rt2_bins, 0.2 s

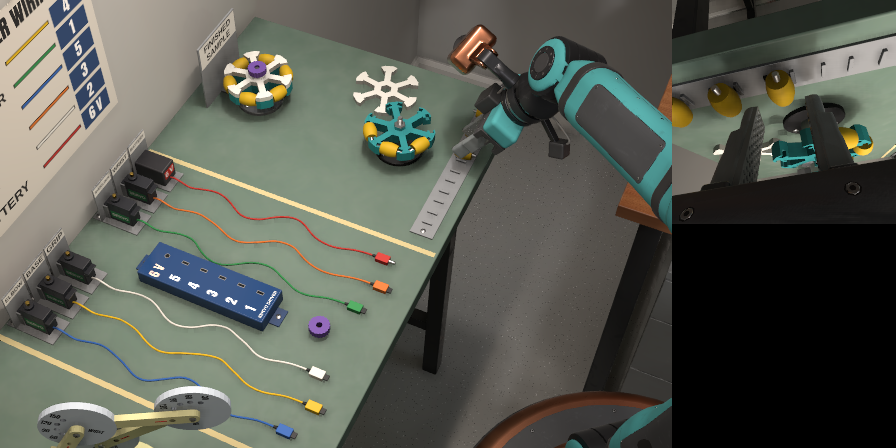R 490 -194 41, 56 14 -82, -23 97 0, 34. Camera -41 738 1164, 41 -47 -78, -78 -63 -2

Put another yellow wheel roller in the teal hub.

0 128 128 122 128 128 128 177
